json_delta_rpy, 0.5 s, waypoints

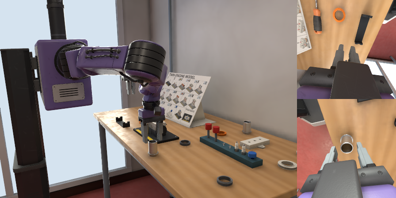R 338 -233 73, 0 0 -100, 100 -1 0, 54. L 452 259 181, 0 0 -100, -100 4 0, 18. Base. Camera -73 -1070 416, 42 89 -19, 90 -44 -4

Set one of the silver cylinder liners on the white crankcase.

{"right": {"position": {"x": 0.0, "y": -1.1, "z": -25.8}, "rotation": {"roll": 0.0, "pitch": -0.1, "yaw": 0.0}}, "left": {"position": {"x": 0.4, "y": 0.6, "z": -0.4}}, "base": {"forward": -0.2, "left": 0.0, "turn_left": 0.0}}
